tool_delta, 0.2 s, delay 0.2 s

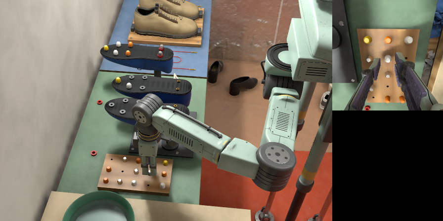R -48 1050 825, 0 100 0, -11 0 -99, 30. Base. Camera 1869, 0 70 71, 100 0 0

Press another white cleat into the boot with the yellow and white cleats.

R499500516500500500500 B500500500
